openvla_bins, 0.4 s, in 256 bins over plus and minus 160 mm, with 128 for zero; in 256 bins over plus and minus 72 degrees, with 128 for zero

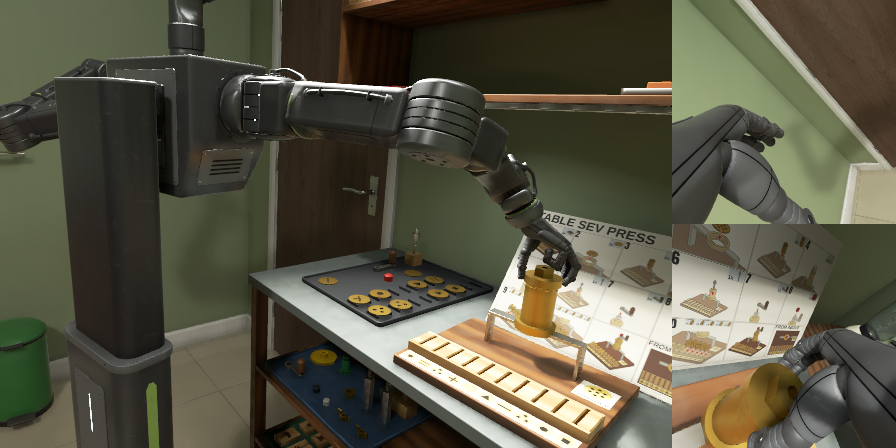R 386 97 833, -5 97 24, 97 10 -20, 60, tips 13 2 105, 21 74 105, 6 75 105, -8 35 47, -18 35 43. L -619 -323 1414, 2 84 55, -23 54 -81, 81, tips 13 10 103, 18 -89 104, 3 -90 105, -11 -90 102, -24 -88 86. Base. Camera 1304, 6 -97 -24

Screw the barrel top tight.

127 129 128 131 66 114 211 128 124 128 128 132 128 128 132 128 128 127 129 128 128 128 128 128 127 128 128 128 255 128 128 128 128 128 128 128 128 128 128 128 128 128 128 128 128 128 128
